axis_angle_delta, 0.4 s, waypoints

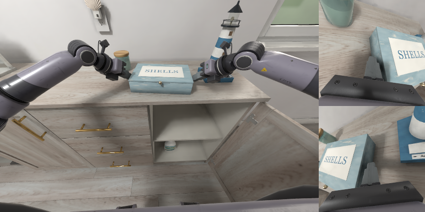R 587 -191 904, 64 40 -66, 22 -91 -34, 0. L 620 121 900, 57 -46 -68, -37 -89 29, 0. Camera 141 -3 1147, 73 -3 -68, -4 -100 0

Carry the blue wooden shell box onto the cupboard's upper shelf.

right position: 0.8 2.6 -0.3; rotation: 0.38 -0.88 -0.27 0.1
left position: 0.2 -2.7 -0.2; rotation: -0.03 -0.98 0.19 0.1
